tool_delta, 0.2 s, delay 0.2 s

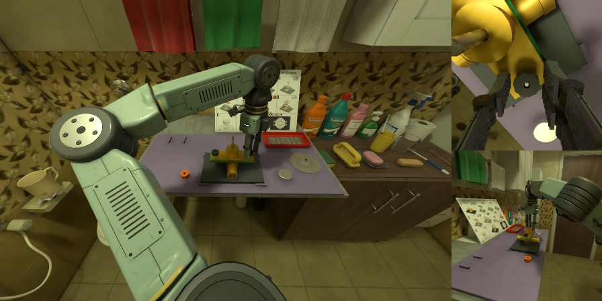R 83 336 397, 0 100 1, 55 -1 83, 34. Base. Camera 439, 0 65 76, 100 0 0

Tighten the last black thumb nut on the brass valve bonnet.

R500500500500500432500 B500500500
